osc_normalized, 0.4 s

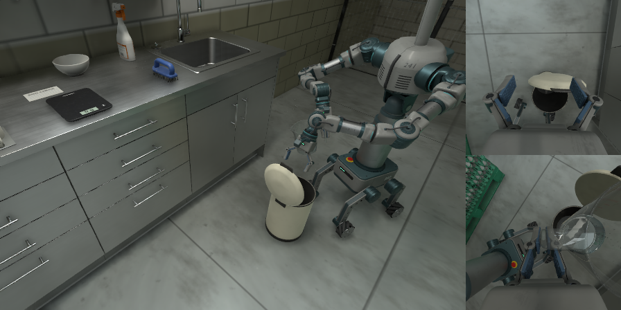R 454 11 714, 5 57 -82, 88 -41 -23, 9. L 705 130 687, 34 12 -93, 37 -93 1, 96. Base. Camera 1329 808 1441, -33 -70 -63, -92 39 5

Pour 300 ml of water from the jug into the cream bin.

[0.238, -0.191, 0.493, -0.037, -0.086, -0.020, 1.00, 0.000, 0.000, 0.000, 0.000, 0.000, 0.000, -1.00, 0.000, 0.000, 0.000]
